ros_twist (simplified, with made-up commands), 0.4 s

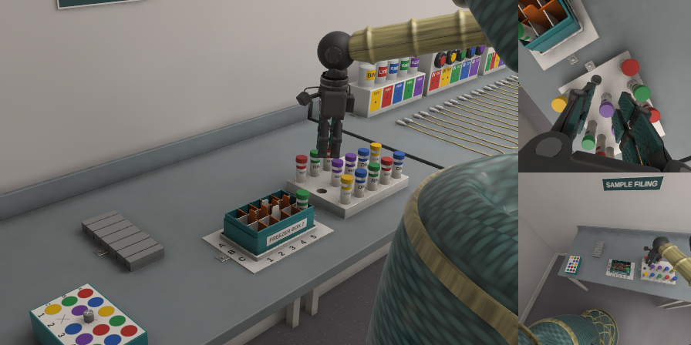R 762 -277 136, 0 1 -100, 85 -53 -1, 38. Base. Camera -213 491 669, 77 -46 -44, -50 -87 3

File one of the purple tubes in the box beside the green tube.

twist: {linear: {x: 0.015, y: -0.026, z: -0.020}, angular: {x: 0.00, y: 0.00, z: 0.00}}
gripper: {position: 0.038}
cmd_vel: {linear: {x: 0.000, y: 0.000}, angular: {z: 0.000}}
